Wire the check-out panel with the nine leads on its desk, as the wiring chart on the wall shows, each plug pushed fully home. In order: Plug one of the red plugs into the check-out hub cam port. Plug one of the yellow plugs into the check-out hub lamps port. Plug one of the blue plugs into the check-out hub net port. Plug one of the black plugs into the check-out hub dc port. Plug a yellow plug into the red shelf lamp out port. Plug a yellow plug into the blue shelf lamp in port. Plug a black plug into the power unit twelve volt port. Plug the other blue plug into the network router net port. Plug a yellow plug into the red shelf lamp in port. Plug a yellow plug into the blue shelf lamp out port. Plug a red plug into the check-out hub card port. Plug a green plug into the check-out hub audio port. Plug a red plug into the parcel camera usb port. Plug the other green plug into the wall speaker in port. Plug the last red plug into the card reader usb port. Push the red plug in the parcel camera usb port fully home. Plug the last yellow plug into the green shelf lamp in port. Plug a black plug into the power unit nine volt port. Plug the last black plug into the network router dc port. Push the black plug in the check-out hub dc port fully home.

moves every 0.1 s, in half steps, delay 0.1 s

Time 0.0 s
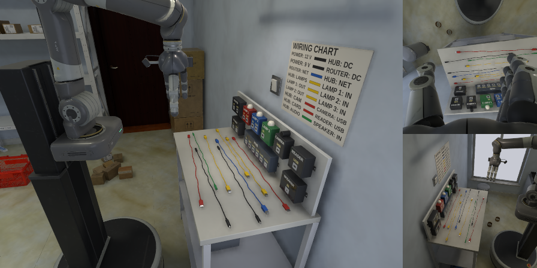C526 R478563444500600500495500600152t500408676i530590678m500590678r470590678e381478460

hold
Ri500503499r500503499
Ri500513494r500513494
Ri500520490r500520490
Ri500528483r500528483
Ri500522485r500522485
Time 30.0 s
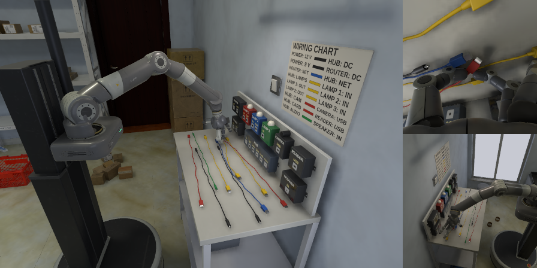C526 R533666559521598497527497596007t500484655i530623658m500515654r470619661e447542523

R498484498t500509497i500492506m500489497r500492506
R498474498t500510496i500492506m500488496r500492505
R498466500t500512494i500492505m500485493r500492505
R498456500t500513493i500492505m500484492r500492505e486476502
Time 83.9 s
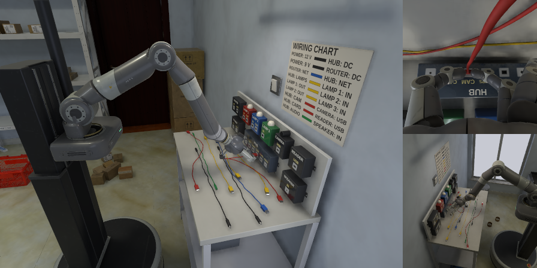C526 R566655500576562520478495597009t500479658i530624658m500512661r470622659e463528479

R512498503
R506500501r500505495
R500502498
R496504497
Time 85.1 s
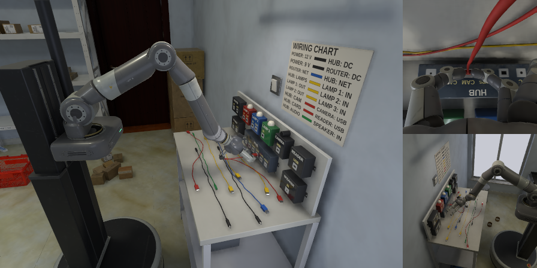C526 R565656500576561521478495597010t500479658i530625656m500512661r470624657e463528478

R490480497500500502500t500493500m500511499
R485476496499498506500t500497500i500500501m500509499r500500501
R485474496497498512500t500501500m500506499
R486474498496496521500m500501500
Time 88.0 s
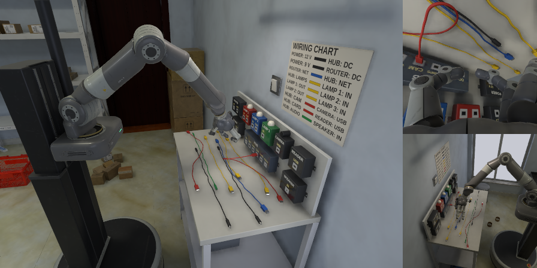C526 R539642524532589533431498572022t500476658i530624658m500522660r470623659e457517455

R488502564504466500500
R488500568504466500500
R498500569504466500500
R512502567504466500500
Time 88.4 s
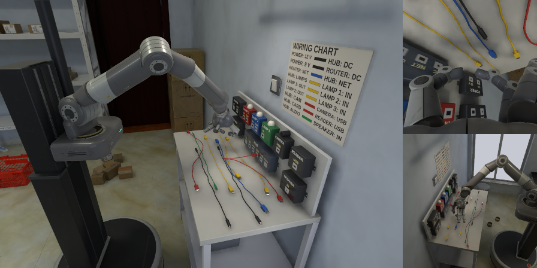C526 R536642539522588543414497551022t500476658i530624658m500522660r470623659e463526451

R523502572504466502500
R529504571504468502500
R523518554502478500500
R514532531502488498500
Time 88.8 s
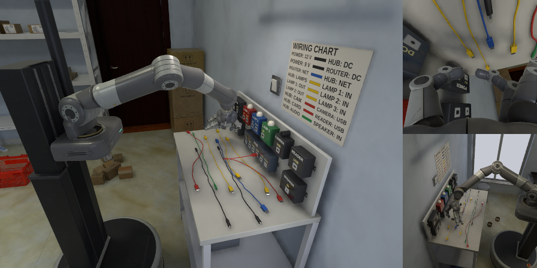C526 R540643554509587549404495527022t500476658i530624658m500522660r470623659e471542456

R506530513502494498500
R500522502
R502514498
R500508498
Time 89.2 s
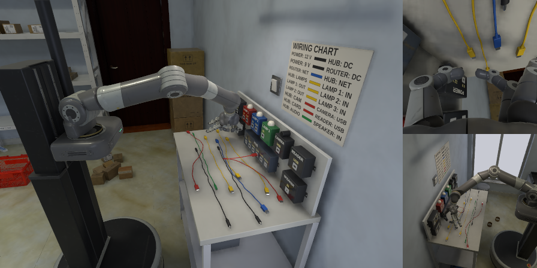C526 R542649559506587550402495521022t500476658i530624658m500522660r470623659e473549460

R500504500
hold
hold
hold
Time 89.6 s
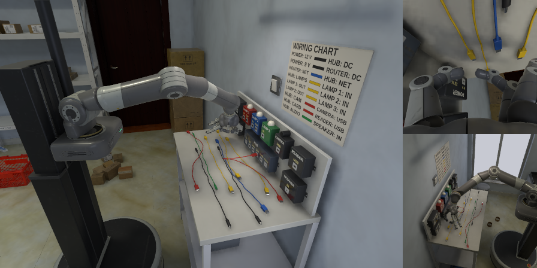C526 R542650559507586550402496521022t500476658i530624658m500522660r470623659e474550460

R500512500
R500528502
R500544504
R500550504
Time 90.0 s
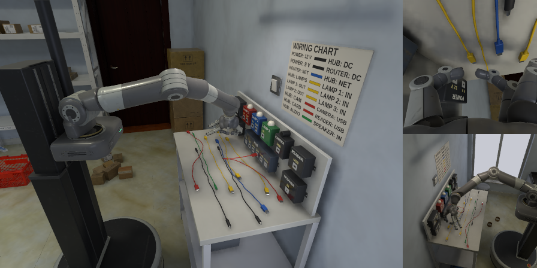C526 R542654559507586550402496521022t500476658i530624658m500522660r470623659e474552460

R498546504
R500536502
R500528500
R500522498
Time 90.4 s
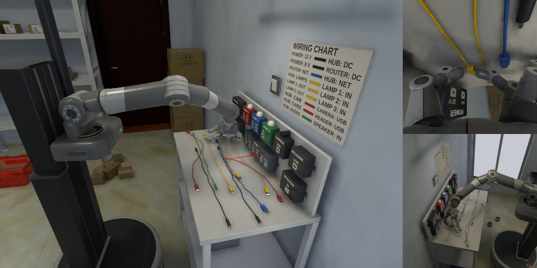C526 R542663560507586550402495521022t500476658i530624657m500522660r470623659e476558462

R500516498i500502498
R498514500
Ri500502498
hold
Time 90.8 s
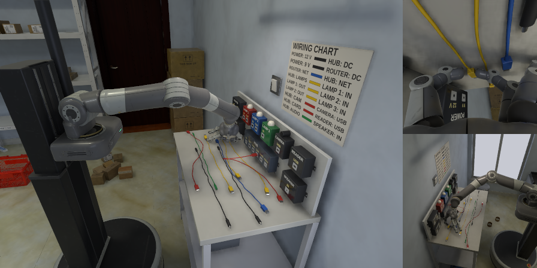C526 R542665560506586550402494521022t500477658i530627655m500522660r470623659e476561463

hold
Rt500503501i500497502m500495500r500502498
R496512498500500498500t500504501i500497503
Rm500494500
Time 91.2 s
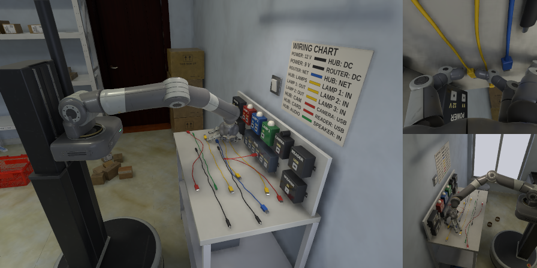C526 R542665560506587550402495521019t500478657i530627654m500519661r470622659e476560463

Rt500504500m500494499
R498512500m500494499
Rt500500501m500498500
Rt500504498i500495504m500491495r500501499
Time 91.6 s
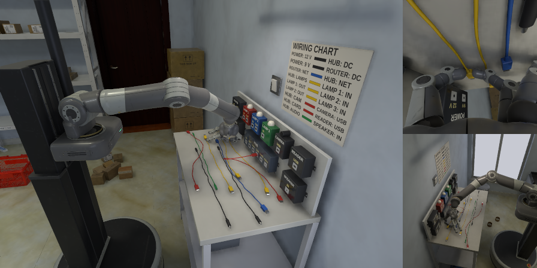C526 R542665559506587550403495522011t500480657i530628654m500515661r470622660e476560463

Rt500510495i500492507m500482489r500498502
R496510500t500515492m500475484r500494505
R496500500i500493506r500492506
R496490498i500493506r500491506
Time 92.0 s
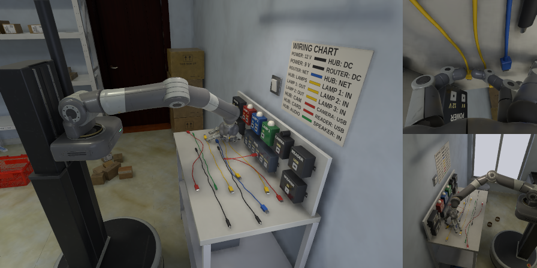C526 R542665559506587550403494521009t500481658i530627655m500513660r470618663e476560463

R490476497t500516491i500493506m500476484r500493505
R479464494i500493506r500492505
R469456494t500515491i500492506m500478486r500492505
R463452492t500512494i500492506m500482490r500492505
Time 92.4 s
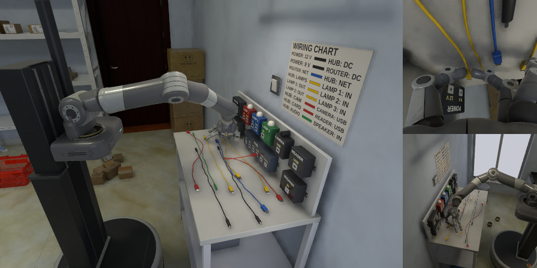C526 R538659559507587550402495521008t500481658i530619662m500512660r470608670e475555460

R469460492t500509495i500492506m500486493r500492504
R479472494t500508496i500492505m500487494r500495503
R490488497i500492505m500487493r500497501
R498496500i500492505r500498501
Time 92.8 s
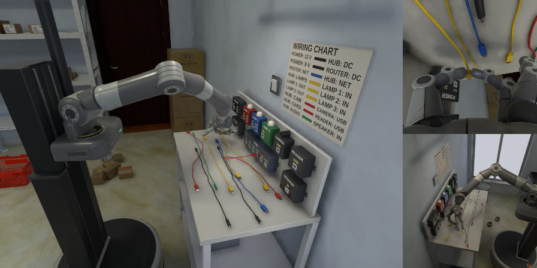C526 R532651557508586550402496522008t500481659i530609669m500512661r470599675e472545456

Ri500492505
Ri500492504r500498501
Ri500493504
R499496494502504500500
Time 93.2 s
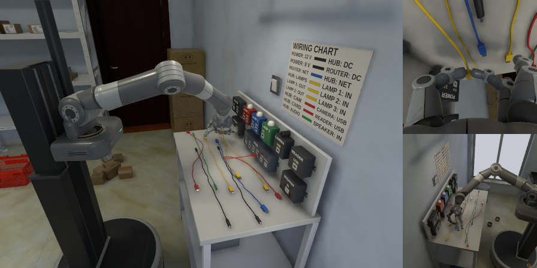C526 R532651557507586550402496521008t500481659i530599674m500512661r470597676e472544456

R500492486504510498500i500496502
R503486475507516495500
R504482467509522495500t500509495i500499500m500486492r500499500
R505478459511528493500i500499500m500487492
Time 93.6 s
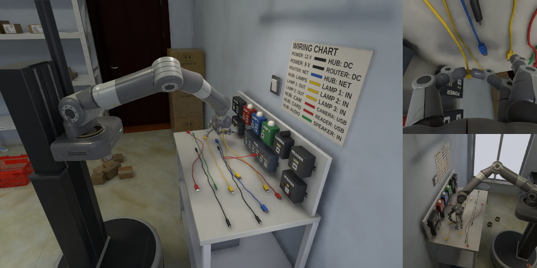C526 R533649554514584552405497530008t500481659i530595677m500512661r470597676e470541453

R505478455511532491500t500510495m500485491r500499500
R506484451509534493500t500511493m500483489r500499500
R510492448507534493500t500513492i500501500m500480487
R512496446503534494500t500514491m500478485
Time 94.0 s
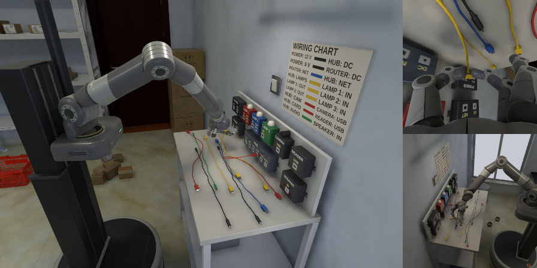C526 R535645543532579553415499553008t500481659i530594677m500512661r470595676e464528449

R510498448502536496500t500516490m500476483
R512498448502536496500m500475483
R514500448501536494500
R514500446501536494500
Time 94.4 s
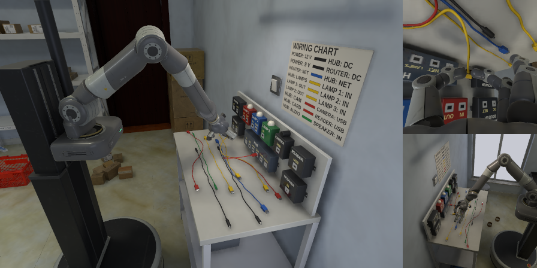C526 R538645532548576544432500574008t500481659i530595676m500512661r470594676e457516460

R514500448500536496500e473476564
R514504448498536500500
R514510450496536502500
R517516454493534509500
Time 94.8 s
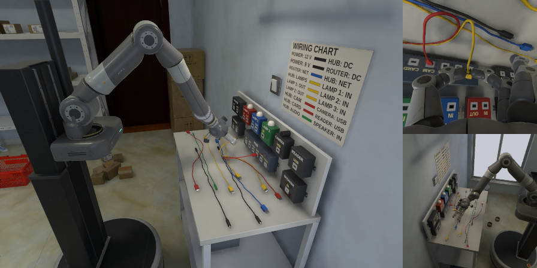C526 R541645519559575530455500589008t500481659i530595677m500512661r470594676e452511473

R517522460490532515500
R518526464488528520500
R520526469490526519500
R532524484494518513500
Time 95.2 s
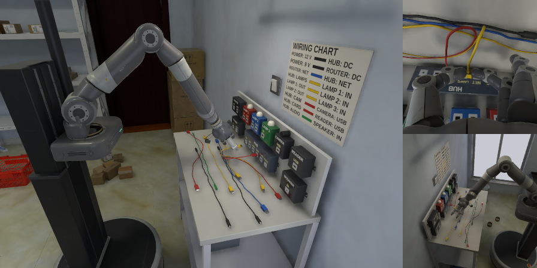C526 R545650510555583512476502597008t500481659i530595677m500512661r470594676e450513486

R542522499495510507500
R537518504497504504500t500515491i500499500m500477485r500499500
R525512507t500513492m500481487r500499501
R514506502i500498500m500482488
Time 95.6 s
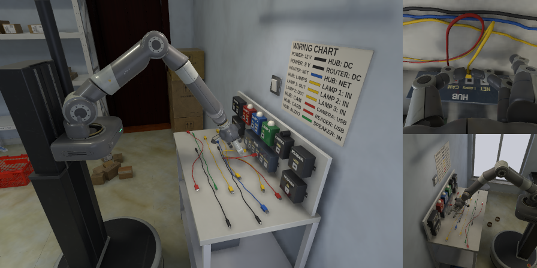C526 R553654509551586506483503598008t500481659i530594677m500512661r470594676e453520493

R506502501t500509495i500498501m500487492r500498501
R504500502t500508495i500499500r500499500
Ri500501500m500488492
Rr500502499
